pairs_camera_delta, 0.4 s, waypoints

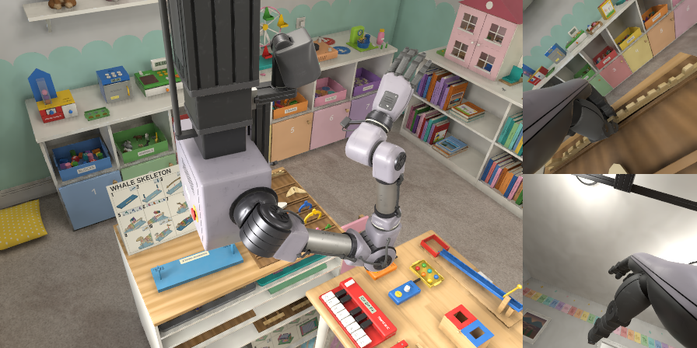R 354 -246 1060, 63 -51 58, 1 -75 -66, 96, tips 15 -12 123, 26 105 124, 5 106 125, -16 106 122, -40 102 103. L -41 30 2084, -2 78 63, 45 57 -69, 1, tips 15 -38 124, 21 -54 126, 5 -54 125, -11 -40 64, -27 -38 57. Base. Camera 1388, 2 -77 -64

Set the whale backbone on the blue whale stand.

R: position x=+0 y=+0 z=+0 thumb thumb_x=+0 thumb_y=+0 thumb_z=+0 index index_x=+0 index_y=+0 index_z=+0 ring ring_x=+0 ring_y=+0 ring_z=+0 | L: position x=+2 y=-23 z=-22 rotation rx=-0.2 ry=+1.1 rz=+1.0 grip=-1 thumb thumb_x=+2 thumb_y=-16 thumb_z=-6 index index_x=-1 index_y=+11 index_z=-4 middle middle_x=+0 middle_y=+7 middle_z=-4 ring ring_x=+0 ring_y=+0 ring_z=-4 little little_x=+0 little_y=+0 little_z=-3 | base forward=+0 left=+0 turn_left=+0.0
